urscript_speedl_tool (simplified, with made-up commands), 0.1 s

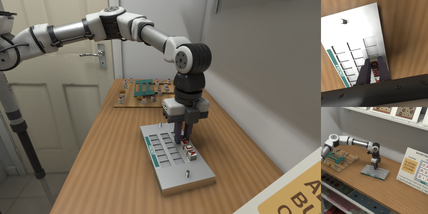R 77 291 379, 1 100 1, 95 -1 30, 17. Base. Camera 329, 2 45 89, 100 -5 0

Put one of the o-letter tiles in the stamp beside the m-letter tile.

speedl(in_tool([0.000, 0.000, 0.000, 0.04, -0.01, 0.00]), a=5)
rq_move(255)
set_base([0.000, 0.000, 0.00])
